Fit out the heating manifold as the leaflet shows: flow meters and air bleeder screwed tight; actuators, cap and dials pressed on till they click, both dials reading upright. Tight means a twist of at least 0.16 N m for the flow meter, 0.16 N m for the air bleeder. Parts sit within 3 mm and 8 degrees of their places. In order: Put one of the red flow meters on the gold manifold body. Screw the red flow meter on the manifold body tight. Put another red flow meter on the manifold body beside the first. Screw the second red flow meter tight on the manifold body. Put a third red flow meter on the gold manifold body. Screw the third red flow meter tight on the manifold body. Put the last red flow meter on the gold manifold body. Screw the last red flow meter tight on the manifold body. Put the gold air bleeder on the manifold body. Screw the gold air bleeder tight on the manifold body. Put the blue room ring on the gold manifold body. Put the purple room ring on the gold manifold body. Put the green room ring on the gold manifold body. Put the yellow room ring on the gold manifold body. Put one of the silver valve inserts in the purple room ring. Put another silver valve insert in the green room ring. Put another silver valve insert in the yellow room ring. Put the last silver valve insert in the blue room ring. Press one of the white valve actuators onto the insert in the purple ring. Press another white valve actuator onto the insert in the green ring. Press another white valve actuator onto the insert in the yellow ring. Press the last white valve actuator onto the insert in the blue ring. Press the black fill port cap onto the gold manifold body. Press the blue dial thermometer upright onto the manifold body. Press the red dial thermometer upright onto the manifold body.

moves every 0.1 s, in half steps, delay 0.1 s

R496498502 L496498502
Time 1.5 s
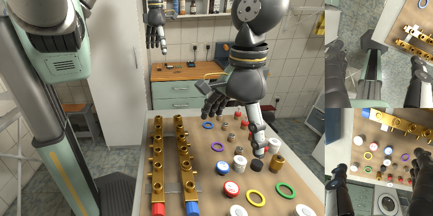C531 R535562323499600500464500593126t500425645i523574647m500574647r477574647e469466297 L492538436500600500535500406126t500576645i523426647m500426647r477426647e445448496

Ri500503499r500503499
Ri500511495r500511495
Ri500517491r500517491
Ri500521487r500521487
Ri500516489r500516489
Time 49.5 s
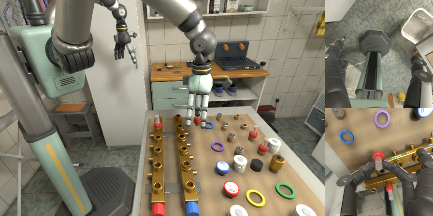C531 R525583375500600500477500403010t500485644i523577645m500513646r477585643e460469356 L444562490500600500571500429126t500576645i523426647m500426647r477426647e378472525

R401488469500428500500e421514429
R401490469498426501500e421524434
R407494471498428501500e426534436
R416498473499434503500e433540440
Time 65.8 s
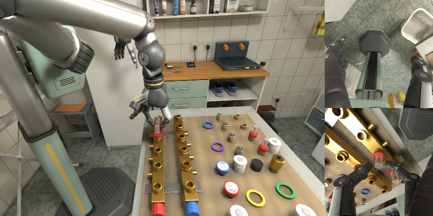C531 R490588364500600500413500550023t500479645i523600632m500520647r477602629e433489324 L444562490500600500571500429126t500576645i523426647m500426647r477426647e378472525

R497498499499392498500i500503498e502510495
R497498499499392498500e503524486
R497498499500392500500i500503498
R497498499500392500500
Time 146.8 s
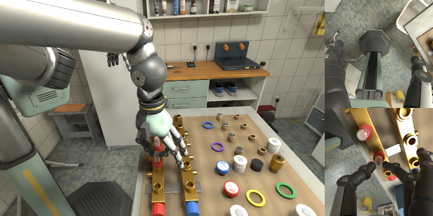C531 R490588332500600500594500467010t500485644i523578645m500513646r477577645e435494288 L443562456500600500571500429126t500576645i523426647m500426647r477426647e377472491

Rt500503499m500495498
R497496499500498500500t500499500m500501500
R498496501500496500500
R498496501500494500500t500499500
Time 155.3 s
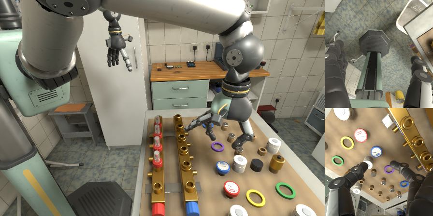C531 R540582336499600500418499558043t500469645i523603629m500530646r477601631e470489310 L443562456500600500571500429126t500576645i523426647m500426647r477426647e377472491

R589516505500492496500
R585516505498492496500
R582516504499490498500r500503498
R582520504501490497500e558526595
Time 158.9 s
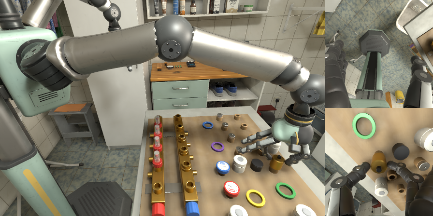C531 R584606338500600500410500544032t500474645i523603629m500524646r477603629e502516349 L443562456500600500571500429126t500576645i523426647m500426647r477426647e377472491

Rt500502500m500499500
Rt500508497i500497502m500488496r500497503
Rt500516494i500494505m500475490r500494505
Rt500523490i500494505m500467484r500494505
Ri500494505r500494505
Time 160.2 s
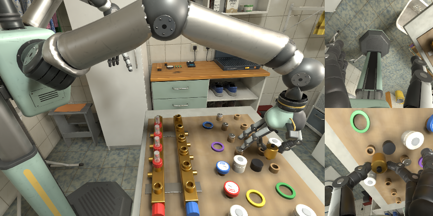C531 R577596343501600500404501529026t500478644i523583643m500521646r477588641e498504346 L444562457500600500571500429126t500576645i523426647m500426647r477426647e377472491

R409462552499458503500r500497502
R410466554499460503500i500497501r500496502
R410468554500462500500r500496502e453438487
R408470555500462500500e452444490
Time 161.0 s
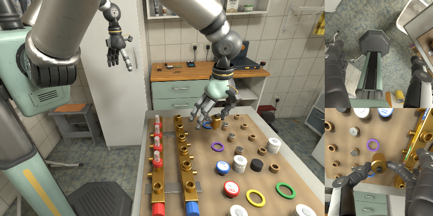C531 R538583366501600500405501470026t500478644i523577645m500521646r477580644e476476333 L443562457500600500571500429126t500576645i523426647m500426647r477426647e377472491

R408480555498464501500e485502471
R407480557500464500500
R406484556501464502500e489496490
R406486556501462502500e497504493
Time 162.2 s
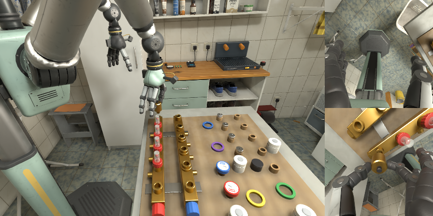C531 R489585396500600500448500415026t500478644i523577645m500521646r477578645e476477330 L443562457500600500571500429126t500576645i523426647m500426647r477426647e377472491

R496498500
hold
hold
hold
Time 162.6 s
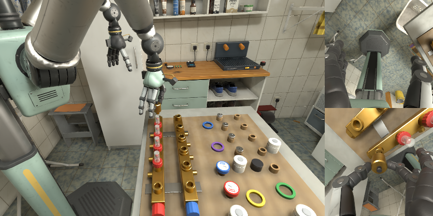C531 R489586396500600500448500415026t500478644i523577645m500521646r477578645e477478330 L443562456500600500571500429126t500576645i523426647m500426647r477426647e377472491

R499498498
R502498499
R500498500
hold
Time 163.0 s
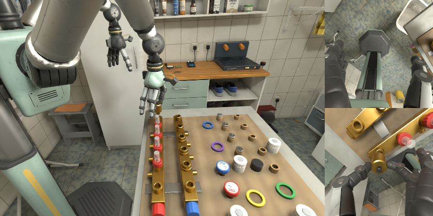C531 R490586396500600500448500415026t500478644i523577645m500521646r477578645e477478330 L443562456500600500571500429126t500576645i523426647m500426647r477426647e377472491

hold
hold
R497502497500496500500
R496506495500492500500
R496508495500490500500
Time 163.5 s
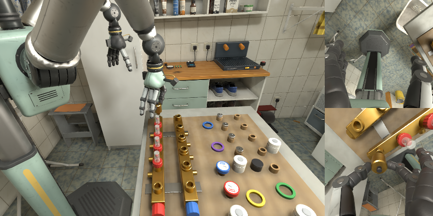C531 R490587396500600500449500414026t500478644i523577645m500521646r477578645e477478330 L443562457500600500571500429126t500576645i523426647m500426647r477426647e377472491

R497508497
R496508500499496498500
R496506500
R497506499500500500500
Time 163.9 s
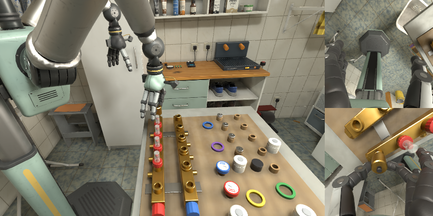C531 R489589396500600500454500411026t500478644i523577645m500521646r477578645e478479331 L443562456500600500571500429126t500576645i523426647m500426647r477426647e377472491

R497508499
R498508501
R496508502
R496506502
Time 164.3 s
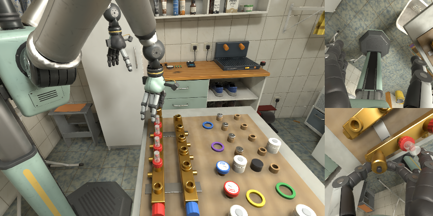C531 R489591396500600500453500412026t500478644i523577645m500521646r477578645e479480332 L443562456500600500571500429126t500576645i523426647m500426647r477426647e377472491

R497506499
R497496499
R497496499
hold
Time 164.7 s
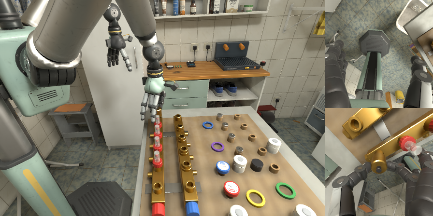C531 R489592396500600500453500412026t500478644i523577645m500521646r477578645e479480332 L443562457500600500571500429126t500576645i523426647m500426647r477426647e377472491

hold
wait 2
R497498499500502500500
R497500499500506500500
R497500499501510497500
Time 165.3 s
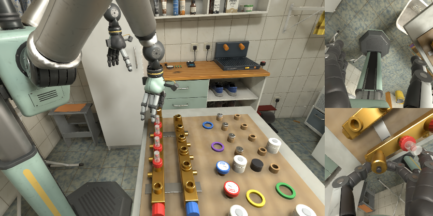C531 R489592396500600500453500412026t500478644i523577645m500521646r477578645e479480332 L443562457500600500571500429126t500576645i523426647m500426647r477426647e377472491

R497500499501522497500
R497500499500556500500
R497500499501588502500
R497500499500602500500
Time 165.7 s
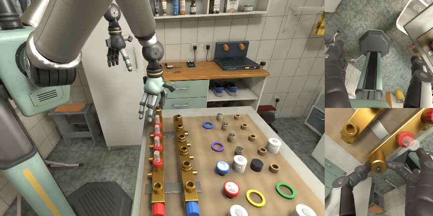C531 R489592396500600500434500425026t500478644i523577645m500521646r477578645e480481332 L443562456500600500571500429126t500576645i523426647m500426647r477426647e377472491

R497500499500606500500
R497500499500606500500
R497500499500608500500
R497500499500606500500
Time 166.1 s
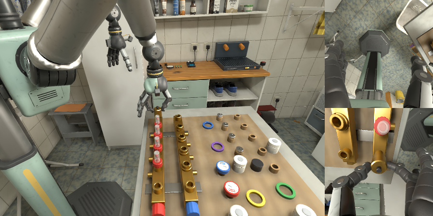C531 R489592396500600500400500493026t500478644i523577645m500521646r477578645e481483331 L443562457500600500571500429126t500576645i523426647m500426647r477426647e377472491

R497500499500608500500
R497500499500608500500
R499500498502608499500
R500500500502606499500
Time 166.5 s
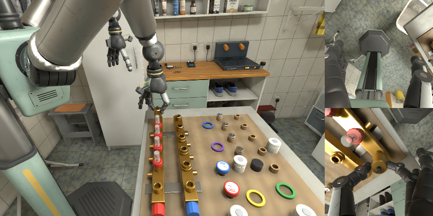C531 R489592396500600499426500567026t500478644i523577645m500521646r477578645e482484330 L443562456500600500571500429126t500576645i523426647m500426647r477426647e377472491

R500500500500606500500
R500500500500606500500
R499500498500608500500
R499500498500606500500
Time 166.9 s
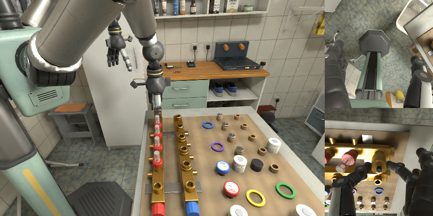C531 R489592396500600500497500600026t500478644i523577645m500521646r477578645e483486329 L443562456500600500571500429126t500576645i523426647m500426647r477426647e377472491

R499500498501606502500
R499498498500606500500
R499498498500600500500
R499500498500562500500
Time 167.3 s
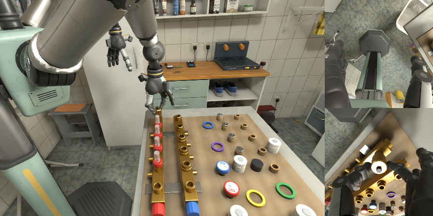C531 R489592396499600500569500572026t500478644i523577645m500521646r477578645e484488328 L443562457500600500571500429126t500576645i523426647m500426647r477426647e377472491

hold
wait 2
R497498499500500500500
hold
hold
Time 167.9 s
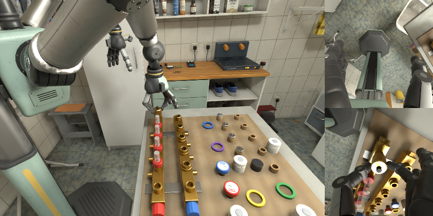C531 R489592396499600500587501550026t500478644i523577645m500521646r477578645e484489328 L443562457500600500571500429126t500576645i523426647m500426647r477426647e377472491

hold
Rt500513496m500479492
R499500498499498498500t500502499m500496499
R499500498499496498500t500499500m500501500
R499500498500494500500
R499500498500490500500t500500499
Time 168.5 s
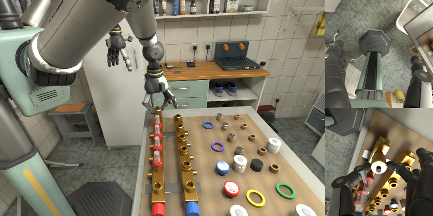C531 R489592396500600500586500552030t500476644i523577645m500523646r477578645e484489328 L443562457500600500571500429126t500576645i523426647m500426647r477426647e377472491

R497500499500480500500t500499500m500501500
R497498499500448500500t500497500m500504500
R496498502500414500500t500495500i500511494m500506500r500511494
R496498502499398498500i500514492r500514492
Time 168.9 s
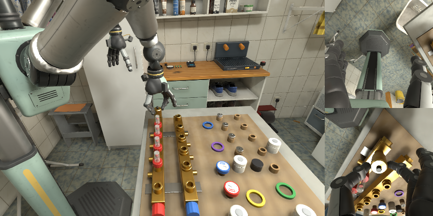C531 R490592396499600500568500574034t500474644i523578645m500525646r477579645e484489328 L444562456500600500571500429126t500576645i523426647m500426647r477426647e377472491

R496498500499392498500t500497501i500514492r500514492
R497496499500392500500i500512492m500501501r500512492
R497498499500394500500i500509494r500510493
R497498499499394498500t500499500i500508494r500508494
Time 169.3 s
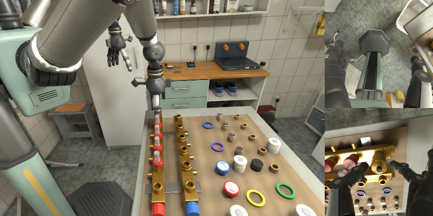C531 R489592396499600500494500600042t500470645i523594635m500529646r477595635e483487329 L443562457500600500571500429126t500576645i523426647m500426647r477426647e377472491

R497498499499394498500i500506495r500505496
R496498502500394500500i500505496
R496498502500394500500i500503498r500501499
R497498499499394498500
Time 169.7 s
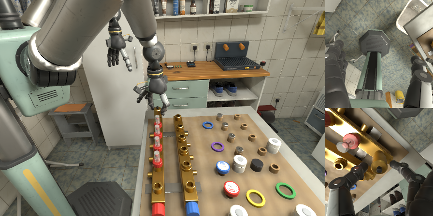C531 R489592396500600500424500565042t500469645i523602629m500529647r477602630e482485330 L443562456500600500571500429126t500576645i523426647m500426647r477426647e377472491

R497498499499394498500
R497498499500394500500
R498498501500392500500r500502498
R498498501500396500500
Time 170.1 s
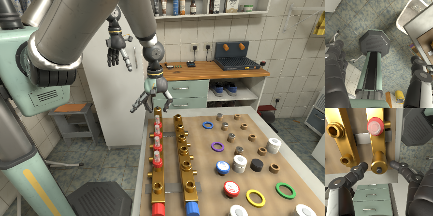C531 R489592396500600500400500490042t500469645i523603629m500529647r477601631e481483331 L443562456500600500571500429126t500576645i523426647m500426647r477426647e377472491

R496498500500396500500
R496496500501392497500
R497494497501402497500
R497494497500438500500
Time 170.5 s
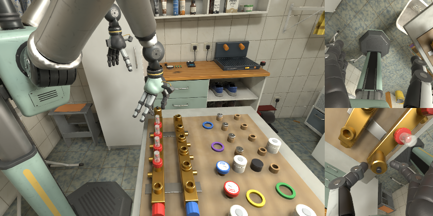C531 R489592396500600500437500423042t500469645i523603629m500529647r477601631e480481332 L443562457500600500571500429126t500576645i523426647m500426647r477426647e377472491

R497498499
hold
hold
R496496502t500502500m500498500r500502498
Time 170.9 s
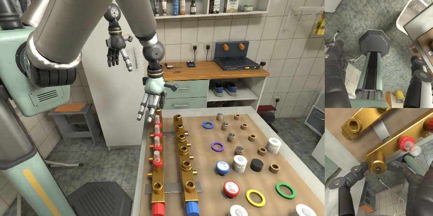C531 R490592396500600500452500412042t500469645i523603629m500529647r477601631e479480331 L443562457500600500571500429126t500576645i523426647m500426647r477426647e377472491

R496494502499502498500t500505500m500494500
R496494500499504498500
R496496500500506500500t500505500m500494500r500502498
R496496502500508500500t500505500m500494500
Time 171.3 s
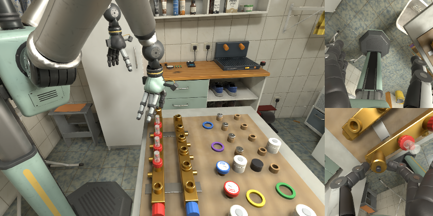C531 R489591396500600500450500413034t500473645i523603629m500524647r477601631e479480332 L443562457500600500571500429126t500576645i523426647m500426647r477426647e377472491

R498498501500518500500t500505500
R498498501500552500500t500504499m500493498r500502498
R497498499500588500500t500512496i500497502m500479492r500499500
R497498499502602499500t500519492i500494505m500468485r500496503
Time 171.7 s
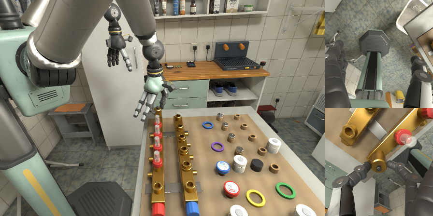C531 R489591396500600500427500431029t500476645i523602629m500522647r477600632e480480332 L443562456500600500571500429126t500576645i523426647m500426647r477426647e377472491

R498498501502604499500i500494505m500470486r500494504
R498496501501606502500t500519493i500494505m500470486r500495503
R498496501501608502500i500494505r500498502
R498496501500606500500i500493505
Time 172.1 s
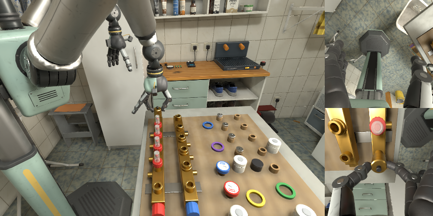C531 R489591396500600500400500504026t500477644i523595635m500521647r477589640e481483330 L443562456500600500571500429126t500576645i523426647m500426647r477426647e377472491

R498496501500604500500i500493505m500470487r500501499
R498496501500604500500t500518494i500496503
R498496501500608500500i500496502m500471487r500498501
R498496501500606500500t500517494i500499501r500496502
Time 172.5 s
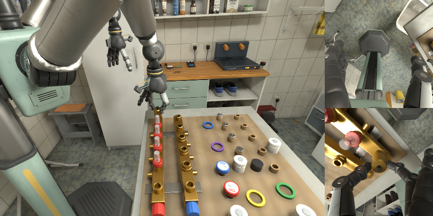C531 R489591396500600500441500580026t500477644i523588641m500521647r477589640e482485330 L443562456500600500571500429126t500576645i523426647m500426647r477426647e377472491

R498496501500606500500m500472488r500495503
R500496500500608500500t500516494i500498501m500473488r500495503
R499496498500608500500i500499500m500473489r500496502
R499496498500608500500t500515495m500474489
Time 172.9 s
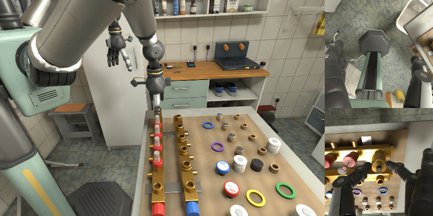C531 R489591396500600500506500600026t500477644i523586642m500521647r477584643e483486329 L443562457500600500571500429126t500576645i523426647m500426647r477426647e377472491

R499496498500606500500i500498501
R499496498500606500500i500495502r500498501
R499496498500598500500
R499496498500562500500i500496502r500498501
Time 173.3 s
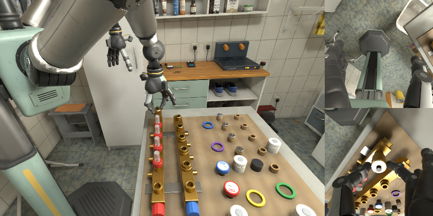C531 R489591396499600500576501565026t500477645i523583643m500521647r477581644e484488328 L443562457500600500571500429126t500576645i523426647m500426647r477426647e377472491

Rt500515495i500496502m500475490
hold
R497496497499500498500m500476490r500499500
Rt500514495
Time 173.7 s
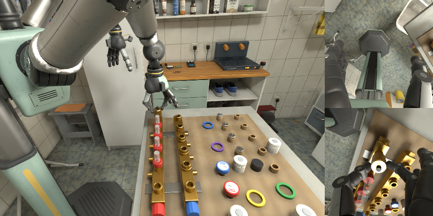C531 R489591396500600500587500550026t500477645i523579645m500521647r477579645e484489328 L443562457500600500571500429126t500576645i523426647m500426647r477426647e377472491

Rr500498500
R497498499500500500500
hold
hold
hold
R497498499500500500500
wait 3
Rm500478491
R497496499500498500500t500507498m500489497
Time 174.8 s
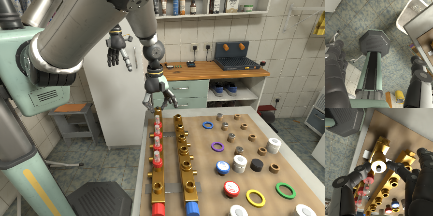C531 R489591396499600500587501550026t500477645i523578645m500521647r477577645e484489328 L443562457500600500571500429126t500576645i523426647m500426647r477426647e377472491

R497496497500496500500t500499500m500499500
R498496496499496498500m500501500
R497496499499494498500t500499500
R497498499500492500500
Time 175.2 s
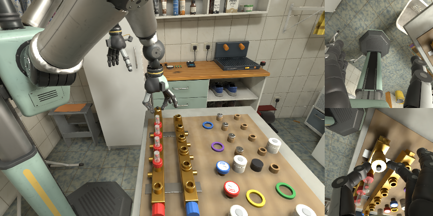C531 R489591396500600500586500552030t500475645i523578645m500523647r477577645e484489328 L443562457500600500571500429126t500576645i523426647m500426647r477426647e377472491

R497498499500482500500t500499500i500503499m500501500r500503499
R496498500500448500500t500495500i500506497m500506500r500506497
R496498502500412500500t500492500i500514492m500507499r500513493
R496498502500396500500t500494500i500514492m500505499r500514492
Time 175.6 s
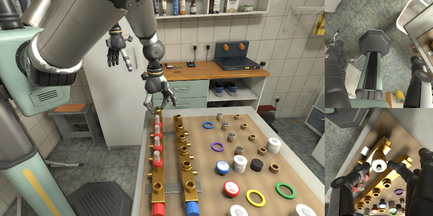C531 R489591396499600500568501574036t500473645i523582643m500526647r477581643e484488328 L443562456500600500571500429126t500576645i523426647m500426647r477426647e377472491

R497498499499394498500t500498500i500513491m500502500r500516490
R497498499501394497500i500510492r500512491
R497498499500392500500i500504496r500508494
R497498499500396500500i500504497m500499500r500505496
